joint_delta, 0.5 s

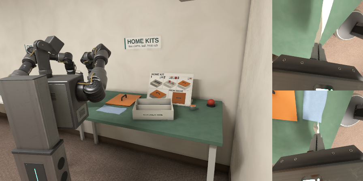R joints 122 -4 -123 72 -67 41 70, 581 -40 203, -1 0 -100, -100 -8 1, 2. L joints 122 13 -119 87 -71 32 -104, 567 146 203, 0 0 -100, -100 -8 0, 2. Torso joints 649. Base. Camera -790 -627 594, 95 15 -29, 14 -99 -5

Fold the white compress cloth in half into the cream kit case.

R532560444543533514241498 L522441569593526499907498 B500500500
